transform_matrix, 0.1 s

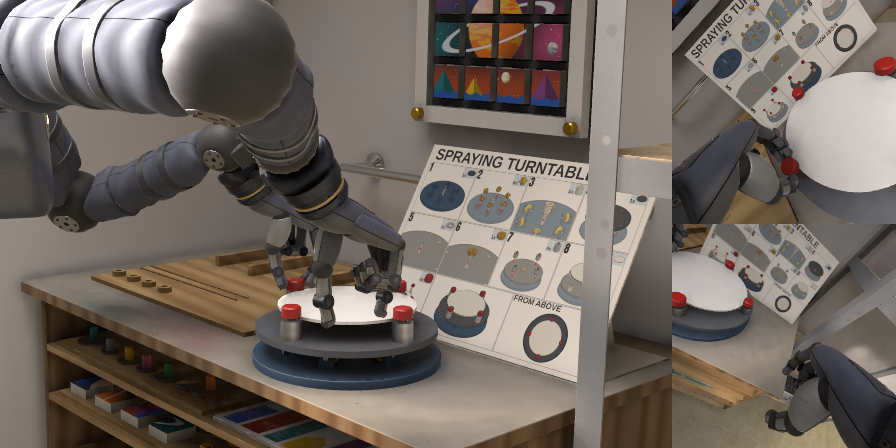R 429 -215 151, 0 0 -100, 97 25 0, 36, tips 15 12 124, 15 81 125, 6 43 75, -10 40 66, -22 39 59. L 486 162 96, 0 0 -100, -99 -17 0, 25, tips 15 -26 124, 24 -66 125, 7 -66 125, -10 -40 67, -22 -39 60. Base. Camera 5 -1280 461, 35 92 -18, 94 -35 1
right matrix: -0.252 0.968 -0.002 0.429 0.968 0.252 -0.003 -0.215 -0.003 -0.003 -1.000 0.151; gripper: 0.036; thumb: 0.015 0.012 0.124; index: 0.015 0.081 0.125; middle: 0.006 0.043 0.075; ring: -0.010 0.040 0.066; little: -0.022 0.039 0.059
left matrix: 0.171 -0.985 -0.003 0.486 -0.985 -0.171 -0.002 0.162 0.002 0.004 -1.000 0.096; gripper: 0.025; thumb: 0.015 -0.026 0.124; index: 0.024 -0.066 0.125; middle: 0.007 -0.066 0.125; ring: -0.010 -0.040 0.067; little: -0.022 -0.039 0.060
base: 0.000 0.000 0.000

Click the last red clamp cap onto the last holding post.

right matrix: -0.253 0.968 -0.002 0.429 0.968 0.253 -0.003 -0.215 -0.003 -0.003 -1.000 0.151; index: 0.015 0.082 0.125; ring: -0.010 0.040 0.067; little: -0.021 0.039 0.059
left matrix: 0.171 -0.985 -0.003 0.487 -0.985 -0.171 -0.002 0.162 0.002 0.004 -1.000 0.096; gripper: 0.018; thumb: 0.015 -0.029 0.124; index: 0.024 -0.062 0.125; middle: 0.007 -0.062 0.125; ring: -0.010 -0.041 0.066; little: -0.021 -0.039 0.060
